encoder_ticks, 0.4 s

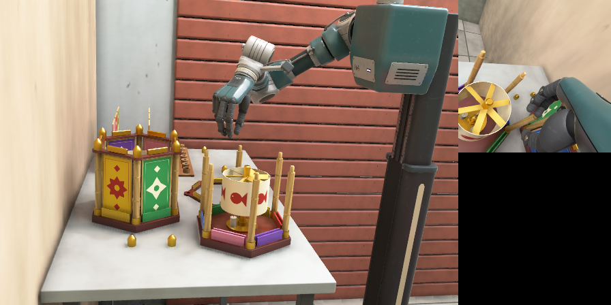R joints 50 22 -60 116 40 -80 28, 469 97 246, 4 3 -100, 69 72 5, 26, tips 15 26 124, 24 67 126, 6 67 125, -10 40 64, -22 39 58. Torso joints 776. Base. Camera 666 1198 514, -17 -95 -28, -99 15 7
2621,2300,1368,3367,2504,1140,2365,26,15,26,124,24,67,126,6,67,125,-10,40,64,-22,39,58,776,0,0,2048

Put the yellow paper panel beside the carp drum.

2603,2423,1450,3369,2541,1164,2358,26,15,26,124,24,67,126,6,67,125,-10,40,66,-21,39,60,776,0,0,2048
